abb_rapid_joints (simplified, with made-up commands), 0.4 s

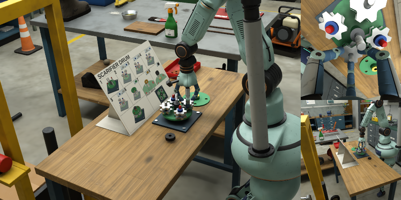R joints 5 7 137 2 28 55, 303 -26 87, 0 0 -100, 48 -88 0, 35, tips 0 -25 146, 22 13 146, -22 13 145. Torso joints 278. Base. Camera -364 1314 975, 47 -73 -50, -86 -51 -7
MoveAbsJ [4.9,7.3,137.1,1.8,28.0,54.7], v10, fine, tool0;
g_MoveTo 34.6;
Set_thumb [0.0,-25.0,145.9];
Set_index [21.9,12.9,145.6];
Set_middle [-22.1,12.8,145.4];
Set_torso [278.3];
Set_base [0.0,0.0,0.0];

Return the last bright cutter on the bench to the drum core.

MoveAbsJ [4.9,7.3,137.1,1.9,27.9,54.6], v10, fine, tool0;
g_MoveTo 40.8;
Set_thumb [0.0,-28.3,146.1];
Set_index [25.0,14.3,145.9];
Set_middle [-25.4,14.1,145.7];
